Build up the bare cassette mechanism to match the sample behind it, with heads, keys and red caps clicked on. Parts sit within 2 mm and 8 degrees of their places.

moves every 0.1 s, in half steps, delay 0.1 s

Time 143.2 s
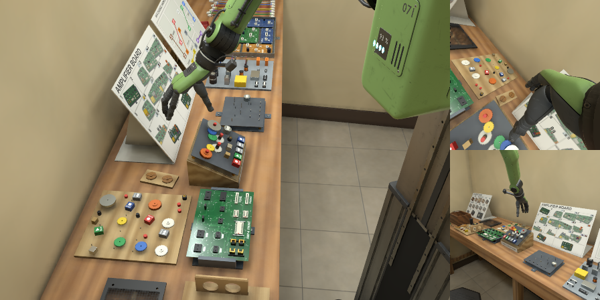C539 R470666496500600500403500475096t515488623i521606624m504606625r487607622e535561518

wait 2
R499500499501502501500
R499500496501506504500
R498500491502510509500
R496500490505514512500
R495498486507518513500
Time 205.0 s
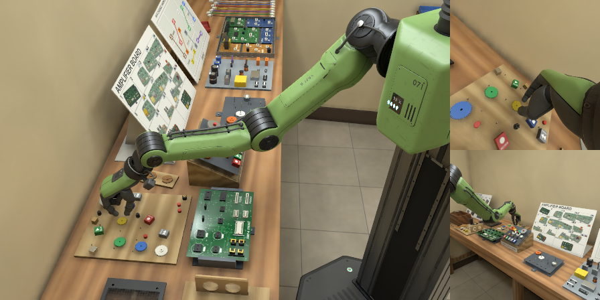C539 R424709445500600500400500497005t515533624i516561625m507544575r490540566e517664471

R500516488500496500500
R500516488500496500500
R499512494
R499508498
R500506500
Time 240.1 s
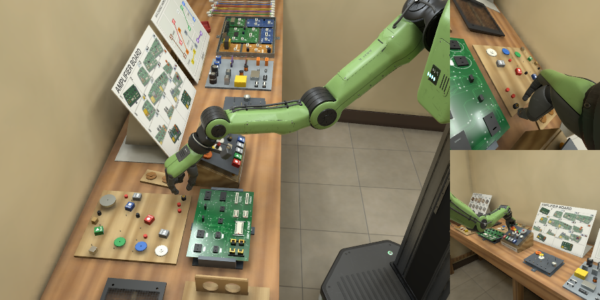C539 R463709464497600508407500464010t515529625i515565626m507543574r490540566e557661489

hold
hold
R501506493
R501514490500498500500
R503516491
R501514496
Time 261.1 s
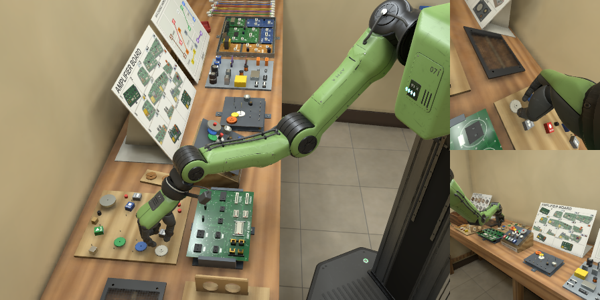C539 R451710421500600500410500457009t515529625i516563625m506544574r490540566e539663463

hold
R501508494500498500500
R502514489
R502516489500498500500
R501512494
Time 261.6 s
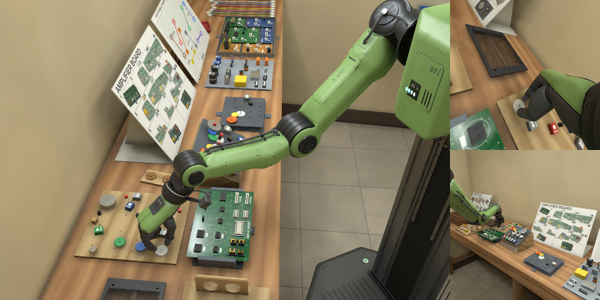C539 R452712419500600500410500456009t515529625i516563625m506544574r490540566e539663463

R500510497
R500506500
hold
R500502500
Rt500506500i500495500
hold
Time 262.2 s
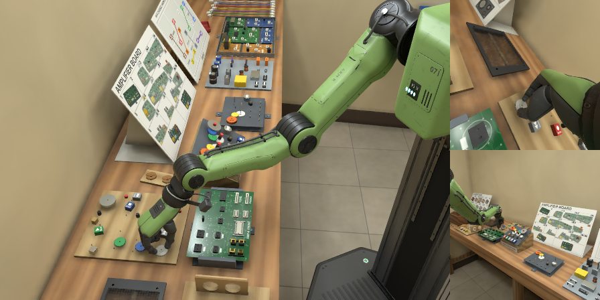C539 R451713419500600500410500456008t515530625i516563626m506544574r490540566e538663463

Rt500506500i500495500
Rt500506500i501496500
Rt500505498i501494498m500500499
Rt501511496i502489496m500500497r500500497
Rt501515494i502484494
Rm500500497r500500497
Rm500500497r500500497
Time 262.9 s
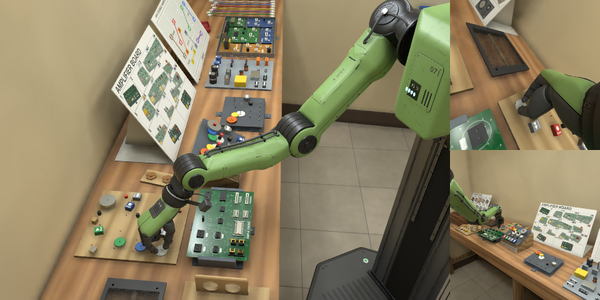C539 R451713419500600500410500456004t515533625i516560626m506544572r490540564e538663462

Rm500500497r500500497
Rm500500497r500500497
hold
Rm500500497r500501497
R500500500
R500498500
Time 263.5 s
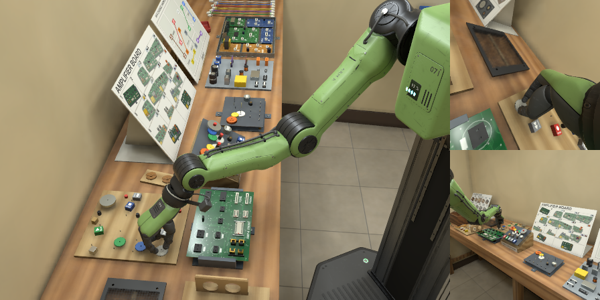C539 R451713419500600500410500456004t515533625i515560626m506544568r490540559e538663463

R500492500m500500497r500501498
R500484500t501511497i502489496
R500478500t500507498i501492498r499501499
R502472499
R500464500m500500501r500500501
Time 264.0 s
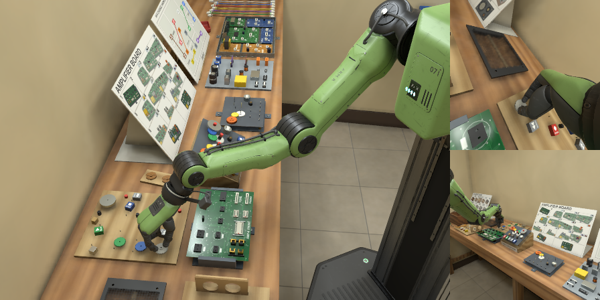C539 R452710419500600500410500456004t515533625i515560626m506544564r490542556e539663462

R500452500
R500452500500498500500
R500460497
R502474499
R500486500500500500500
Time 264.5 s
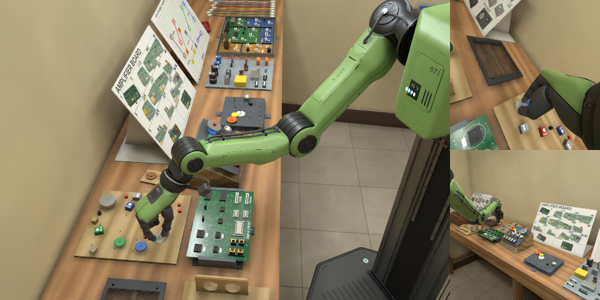C539 R452700419500600500411500455004t515533625i515560626m506544565r490542557e538662462

hold
hold
hold
B497500499
B488500498
B474500495
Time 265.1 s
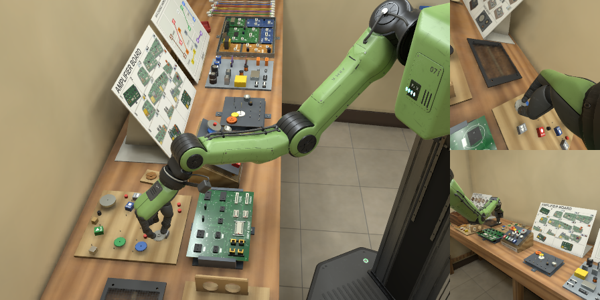C539 R452699419500600500411500455004t515533625i515560626m506544565r490542557e538662462

B460500492
R507494503 B448501488
B440501487
B435501487
B434501489
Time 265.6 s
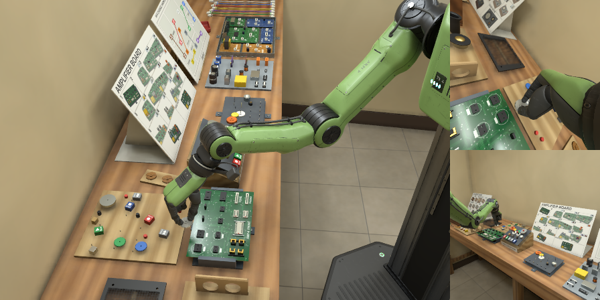C539 R473699433500600500410500457004t515533625i515560626m506544565r490542557e564662475

B435501489
B440501490
B448501492
B459501494
B471500497
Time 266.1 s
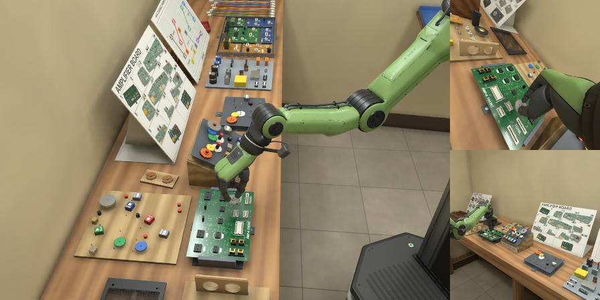C539 R500698448500600500408500461004t515533625i515560626m506544565r490542557e588662486

B486500499
hold
hold
hold
hold
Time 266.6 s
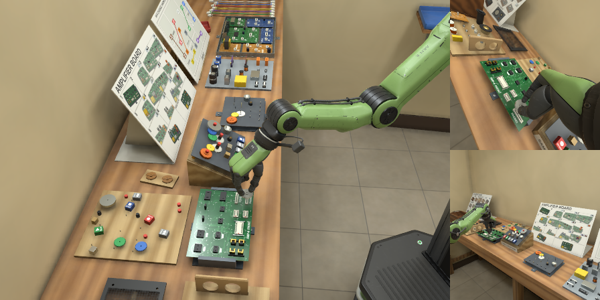C539 R506699452500600500408500461004t515533625i515560626m506544565r490542557e595662489

hold
hold
hold
hold
hold
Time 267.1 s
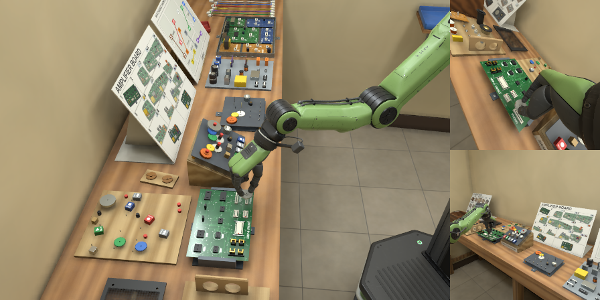C539 R506699452500600500408500461004t515533625i515560626m506544565r490542557e595662489

R502480506500502500500
R500462516500504500500
R499448537500510500500
R500446560500516500500
R503450583500524500500
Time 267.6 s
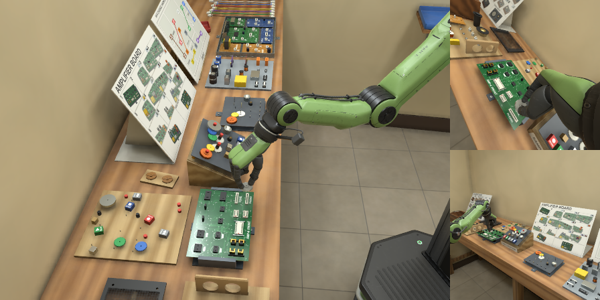C539 R506693455500600500407500464004t515533625i515560626m506544565r490542557e595662490

R503458598500528500500
R502466607502532499500t501509498i502491497
R501472608502534499500t501510497i502490496m500501499r500501500
R502480610502536499500t501509498i502491497r500501499
R502484610500538500500t501509497i501492497
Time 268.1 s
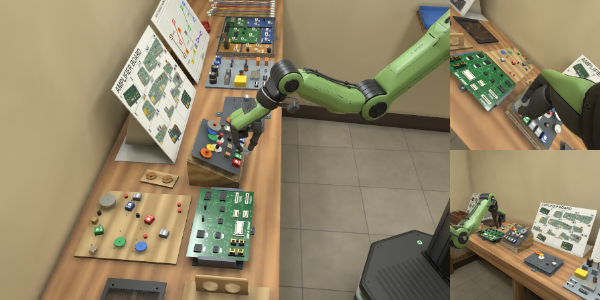C539 R507682482500600500400500492004t515533625i516560626m506545564r490543557e594665507

R501490611500538500500t500508498r500500501
R502494610502538499500i500493498m500499501
R502496607502538499500i501493498r500499501
R504498606500538500500
R503500604500538500500
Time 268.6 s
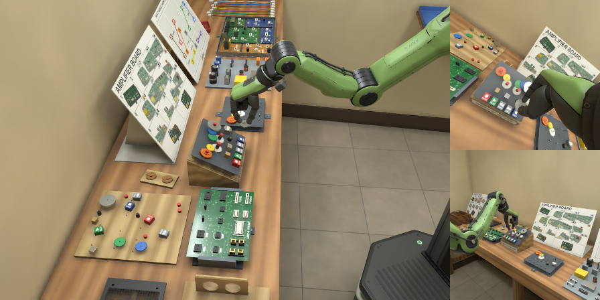C539 R507680509500600500403500526004t515533625i516560626m506544565r490542558e594665523

R501502602500538500500
R501506602500538500500
R504510603502538499500
R504512603502538499500
R504514603500538500500
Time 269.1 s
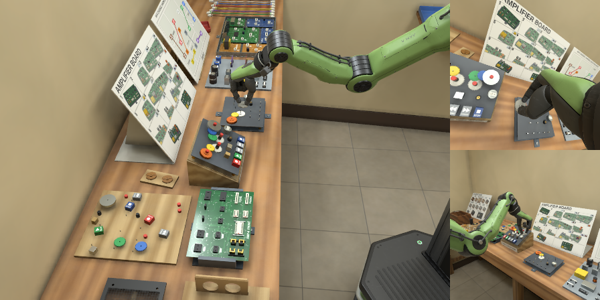C539 R508681535500600500418500557004t515533625i516560626m506544565r490542557e595661537

R504520606501538502500
R504526606500536500500
R504536603500534500500
R504542593500530500500i501492497
R504548574501520502500t501510497i501490497
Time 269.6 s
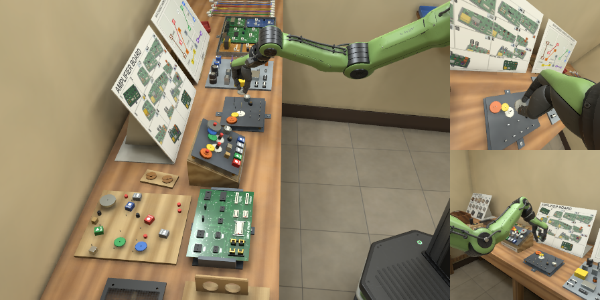C539 R508688562500600499440501580004t515533625i516560626m506544565r490542557e596657547

R503546554501510502500t501511496i502489496m500501499r500501499
R503542532t501510497i502490497m500501498
R501532514t500507498i501492498m500500499
R503518503
Rm500500501r500499501
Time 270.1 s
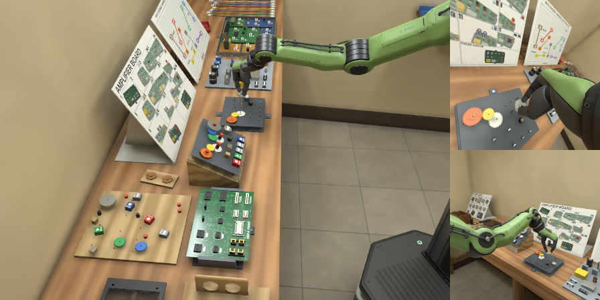C539 R509698572500600500446500584005t515533625i516560626m507545563r490543557e597657549

R502500499
hold
R500502497
R498510494500496500500
R495520491500492500500
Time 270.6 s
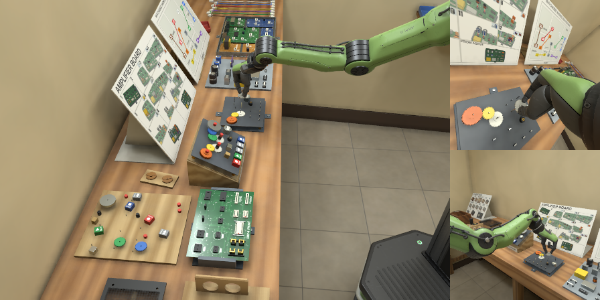C539 R509700571500600500445500583004t515533625i516560626m507545564r490542557e597657548

R496524493500492500500
R499522496
R500514500500498500500
R500504500
hold
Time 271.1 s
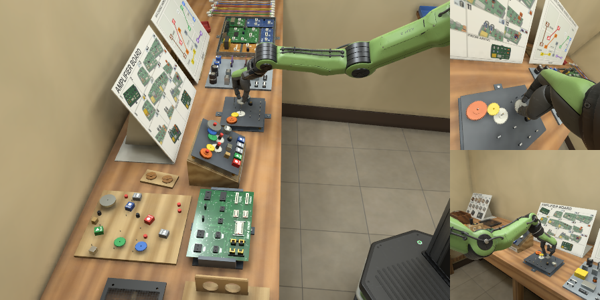C539 R508704570500600500442500581004t515533625i516560626m507545564r490542557e598659547

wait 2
R500504500
R500508500500498500500
R500508500
R500506500
hold
